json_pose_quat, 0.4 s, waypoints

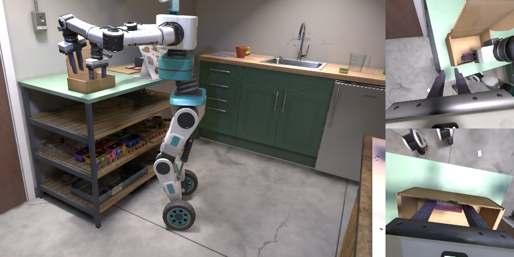R 493 58 867, 3 -2 -100, 43 90 0, 79. L 531 225 996, 5 -36 -93, -48 -82 30, 30. Base. Camera -134 1727 1307, 3 -93 -37, -100 -6 5
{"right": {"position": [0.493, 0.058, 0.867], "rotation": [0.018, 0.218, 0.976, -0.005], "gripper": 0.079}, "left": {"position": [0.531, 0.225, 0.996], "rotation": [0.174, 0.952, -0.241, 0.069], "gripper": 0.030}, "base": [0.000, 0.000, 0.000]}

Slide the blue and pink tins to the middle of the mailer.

{"right": {"position": [0.511, 0.049, 0.872], "gripper": 0.069}, "left": {"position": [0.530, 0.225, 0.996]}}
